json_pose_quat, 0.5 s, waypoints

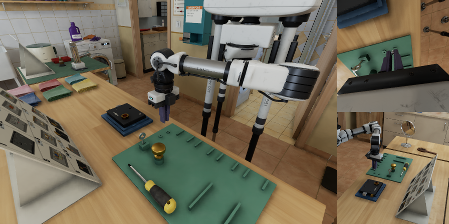R 610 -152 72, 0 1 -100, -97 25 0, 8. Base. Camera 1050 165 435, -70 -48 -52, -56 83 -1
{"arm": {"position": [0.610, -0.152, 0.072], "rotation": [0.003, -0.613, 0.790, 0.002], "gripper": 0.008}, "base": [0.000, 0.000, 0.000]}

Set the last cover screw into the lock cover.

{"arm": {"position": [0.616, -0.247, 0.097], "rotation": [0.001, -0.837, 0.547, -0.001], "gripper": 0.000}}
